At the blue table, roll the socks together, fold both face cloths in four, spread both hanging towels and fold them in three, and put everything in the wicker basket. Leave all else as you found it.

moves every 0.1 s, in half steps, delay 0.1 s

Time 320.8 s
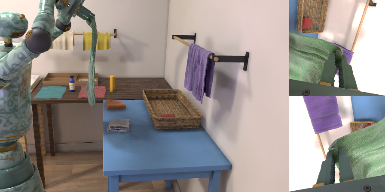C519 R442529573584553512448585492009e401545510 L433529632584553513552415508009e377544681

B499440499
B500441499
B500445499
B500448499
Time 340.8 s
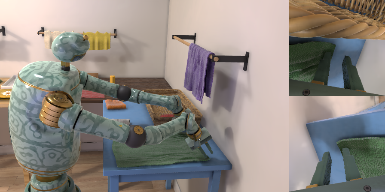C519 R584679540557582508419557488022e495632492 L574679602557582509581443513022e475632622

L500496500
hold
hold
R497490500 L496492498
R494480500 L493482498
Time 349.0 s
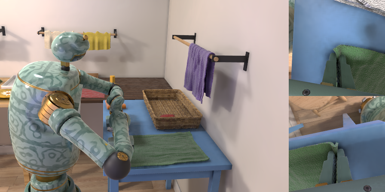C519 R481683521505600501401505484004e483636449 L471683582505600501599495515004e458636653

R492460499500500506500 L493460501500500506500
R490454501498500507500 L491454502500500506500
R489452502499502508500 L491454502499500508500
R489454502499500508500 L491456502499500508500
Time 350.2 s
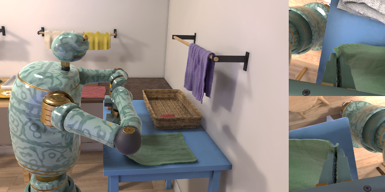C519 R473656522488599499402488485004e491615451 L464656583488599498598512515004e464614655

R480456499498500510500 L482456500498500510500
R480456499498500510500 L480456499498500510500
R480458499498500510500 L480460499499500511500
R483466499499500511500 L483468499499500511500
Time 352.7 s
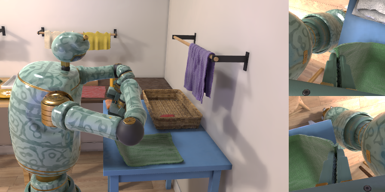C519 R473649522464593495408463486004e492609454 L464649583463593494592537514004e464610655

R545542508499500517500 L549544507499502517500
R542538505499500514500e503536516 L545538506498500515500
R539534505498500513500 L539534505498500513500
R538530507498500513500 L537530505498500510500
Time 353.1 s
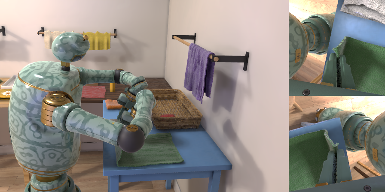C519 R481657523454588493413453486004e493615456 L473657585453588493587547514004e465615653

R537528505499500511500 L537528505498500510500
R535528506499500511500 L537528505498500513500
R537528505498500510500 L535528504498500513500
R535530506498500510500 L535530506499500508500
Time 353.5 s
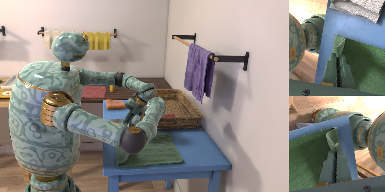C519 R490664525445583492418445487004e494620462 L482664586445583492582556512004e468619648

R534532505498500507500 L534532505500500506500
R534532505500500506500 L532534503500500506500
R532532506500500506500 L532534503500500506500
R528532505500500506500 L530530503500500506500
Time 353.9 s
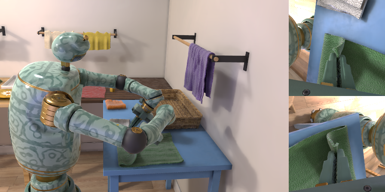C519 R497670526441580491421440488004e495622466 L488670587441581492580559512004e470622644

R525528504498500504500 L525528504498500504500
R521524503 L521526503498500504500e503522479
R518522503 L518522503
R515522502501500501500 L515522502
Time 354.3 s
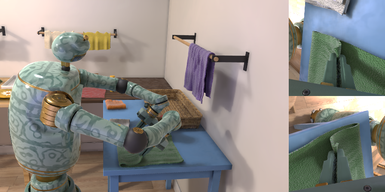C519 R502676527439579490422438488004e496625471 L494676588438578491577562512004e471625639

R513520502 L513518502500500500500
R510514502 L510514502
R507508502499500501500 L507508502
R503504500 L503504500
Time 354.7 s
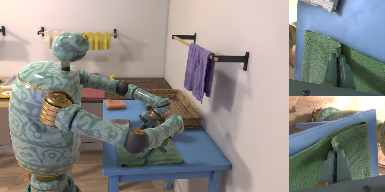C519 R505680527438578491423437488004e496627474 L497680589438578491577563512004e472628636

hold
hold
L499498499500500503500
hold
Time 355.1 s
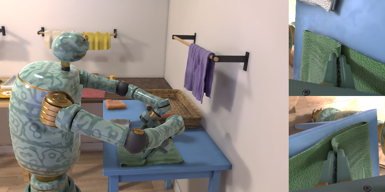C519 R505680527438578490423437488004e496627475 L497680589438578491577563512004e472628635

hold
hold
R497496500501500499510 L497498500500500497510
L497496500
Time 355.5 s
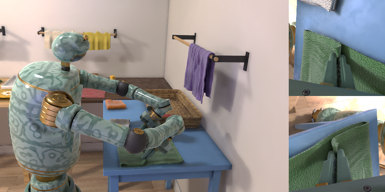C519 R505680527438578490423437488004e496627475 L497680588438578491577563512004e472628634

R496494498500500497500 L494494500500500497500
R494494500500500497506 L494492500500500497506
R494492500500500497500 L494492500500500497500
R496494501500500494500 L497494500500500494500
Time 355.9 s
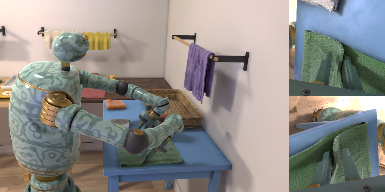C519 R504679527439579491422439488020e496627474 L496679588439579491578561512020e472628636

R500498500501500486500e492512485 L500500500504500486500
R504502499503500476500 L503502500504500478500
R506504500505502472500 L506502500503500470500
R507502502506500471500 L507502502503500470500
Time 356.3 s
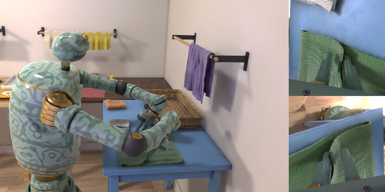C519 R505679527452587493414451487020e494630469 L497679588452587493586549513020e469629640

R507502502505500469500 L507502502503500470500
R506502500503500470500 L508502501503500470500
R506502500505500472500 L506502500503500470500
R508502501505500472500 L507502502505500472500e484520515
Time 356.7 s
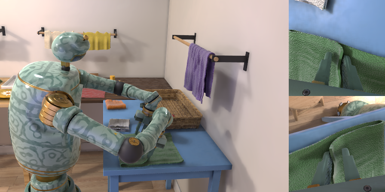C519 R507680528469595495406469486020e492632465 L498680589469595495594531514020e467631644

R511502501503500476500 L513502502504498478500
R515502502502500485500 L515502502504500483500
R522504504502500487500 L521502503502500487500
R527504503502500487500 L525504504502500487500
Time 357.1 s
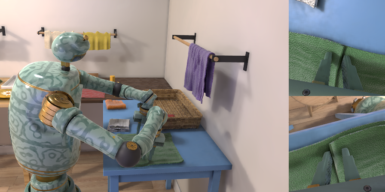C519 R510680528485599498402485485020e490635463 L502680589485599498598515515020e464634646

R524502503502500487500 L524504503502500487500
R518502503501500489500 L518500503501500489500
R510500502501500492500 L508500501501500492500
L503500500
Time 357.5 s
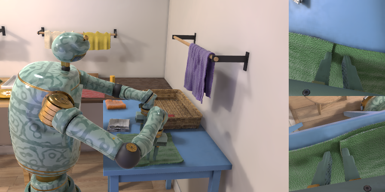C519 R514681529493600499401493485020e490636463 L506681590493600499599507515020e464636645

hold
hold
R504494502500500500504 L506492500500500500504
R513486502500500497507 L513486502500500497507
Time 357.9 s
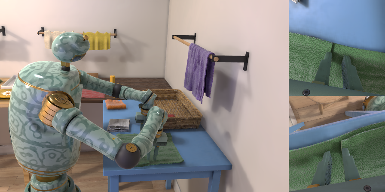C519 R515681529493600499401493485020e490636463 L506681590493600499599507515020e464636645

R522478504 L522478504
R531474505502500496504 L532474506500500497504
R538476507e509492519 L539476505500500497500
R541482507500500497500 L539482505500500497500
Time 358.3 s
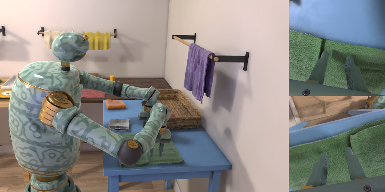C519 R521676530495600500401495485031e492633466 L513676591495600499599505515031e467632643

R542490508500500497500 L542490505502500496500
R545496508 L544498507
R550502509500500497500 L551500506500500497500
R556504509502500496500 L558502508
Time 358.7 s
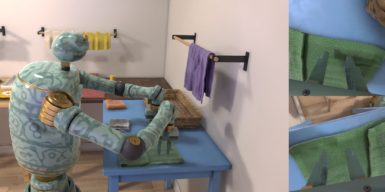C519 R529675531496600500401496485031e493632470 L521675592496600500599504515031e469631640

R558504508 L559504509500500497500
R558504508500500497500 L558504508500500494500
R555502508499500496500 L555504508
R548502509 L548504506
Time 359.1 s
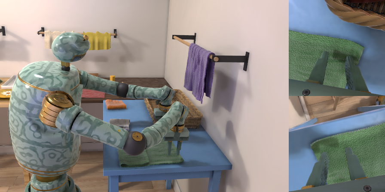C519 R542676533497600500401497485031e495632479 L533676594498600500599502515031e473630632

R535502506502500496500 L534502505500500497500
R522502504502500496500 L521500503
R510500499 L510498502
R503498500 L504498499500500497500
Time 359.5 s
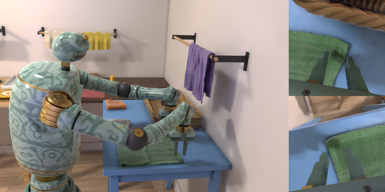C519 R548677534499600500401499485031e496630485 L540677595499600500599501515031e475629626

L500500500
hold
hold
hold
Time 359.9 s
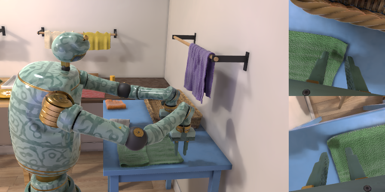C519 R548677534500600500401500485031e496630485 L540677595500600500599500515031e475629626

R499506499499500501500 L500504500501500501500
R500514500500500503500 L501512501500500503500
R500522500500500506500 L503520503498500504500
R500524500 L504524504500500506500
R500522500498500504500 L503522503
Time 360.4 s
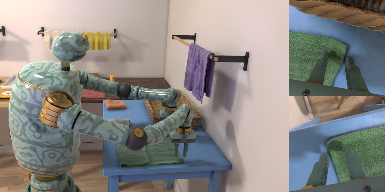C519 R548680534497600500401497485031e495631487 L541680596497600500599503515031e476629623

R499516501 L501516501500500503500
R499508501500500503500 L500508503500500503500
hold
hold
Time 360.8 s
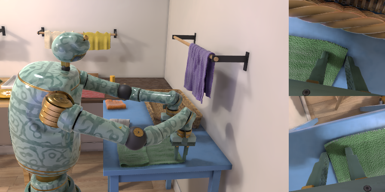C519 R548684534495600499401495485031e495632489 L541683596495600499599505515031e476629621

hold
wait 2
R499502499 L499502499
R499504499 L499504499
R500506500 L499504499
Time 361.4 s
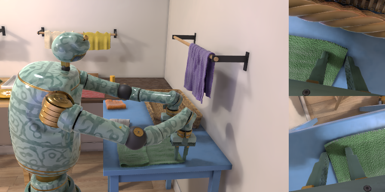C519 R548684534494600499401494485031e495632489 L541683596495600500599505515031e476629621

R499506501500500500493 L497504500500500500493
R497504500 L497506500
R494504500500500500495 L494504500500500500495
R493504498 L494504500
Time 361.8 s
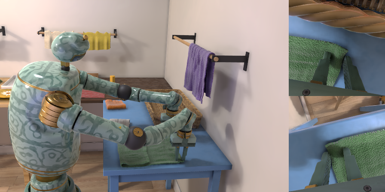C519 R548684534495600500401495485024e495632489 L541684596495600500599505515024e476630621

R493504498500500500495 L494506500500500500495
R492506497 L493506498
R493506498500500500495 L493506501500500500495
R493504498 L493504501
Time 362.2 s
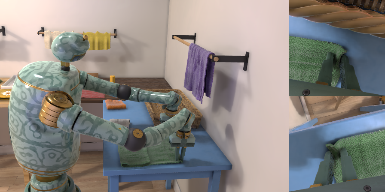C519 R547684534495600500401495485010e495633487 L540684596495600500599505515010e475631623

R493506498499500501497 L493506501500500500497
R492506499 L492506499
R492504499 L492504499
R493504498
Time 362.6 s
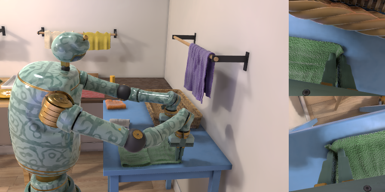C519 R546684534495600499401495485006e495633487 L539684596495600499599505515006e475631624

R493506498 L494506500
L494504500500500500490
R496504498
hold
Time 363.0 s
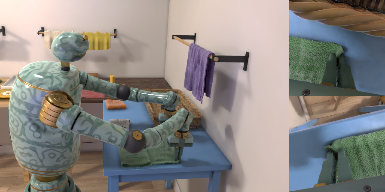C519 R545684534495600499401495485006e494634486 L538684595495600500599505515005e474632625

hold
hold
L499506501
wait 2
R497502500501500499500 L496502501
R496498498 L493498501500500497500
R493492498500500497500 L492492499502498496500
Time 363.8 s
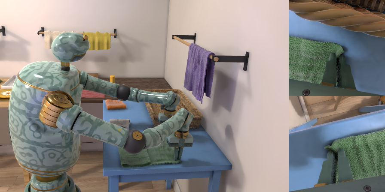C519 R545684534496600500401496485006e494634485 L538684595495600499599505515005e474632625

R490484498499500496500 L489486499500498494500
R487480498500500494500 L486480499
R485478498500500494500 L482480500500500494500
R478478496502500493500 L475480496502500493500
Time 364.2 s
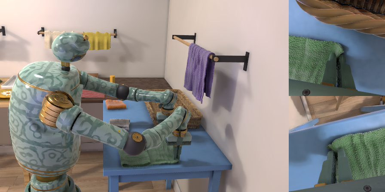C519 R543681533499600500401499485006e494634480 L535681595499600500599501516005e472633631

R468478494502500490500 L463480495502500490500
R454478490501500489500 L454478493501500489500
R448478490501500489500 L448478493501500489500
R455482492502500487500 L456480493502500487500
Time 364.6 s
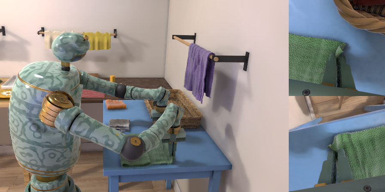C519 R537677532506600501401506485006e493635473 L529677594506600501599494516004e469633637

R468488494502500490500 L469486495502500490500
R483494496500500494500 L482494497500500494500
R494498500
R499500501500500500500
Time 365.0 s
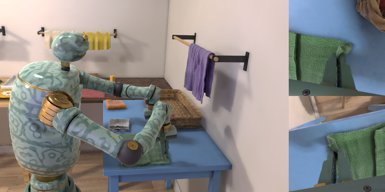C519 R530674531513599502402514485006e491635466 L522674593513599502598487516004e466634643

hold
R499498499 L500498500501500499500
R499494499 L500494500
R499480499e502458493 L500480500e500460506
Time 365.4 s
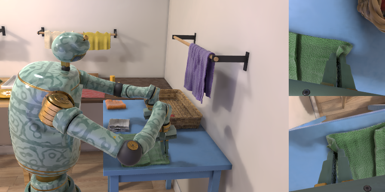C519 R530674531513599503402513485006e491635466 L522674593513599502598487516004e466634643

R499462499e499424490 L499462499e497428508
R499444499500500497500e496410493 L497444500500500497500e494414505
R496444501e495418497 L496444501e493422501
R500448500e494426500 L500450500e493430498
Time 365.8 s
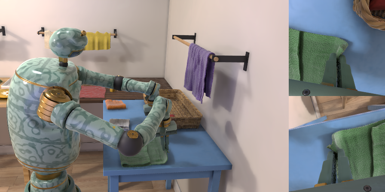C519 R530665531514599502402514485006e491618465 L522665593514599503598486516004e465617644

R500458500e491438502 L500460500e493440495
R500472500e490450504 L500472500e491450492
R500486500501500501500e493464504 L500484500500500500500e493466493
Le497486497
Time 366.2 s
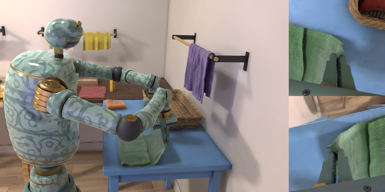C519 R530658531514599502402514485006e489608465 L522658593514599502598486516004e464608643

L500502500
hold
hold
L497496500500500500500
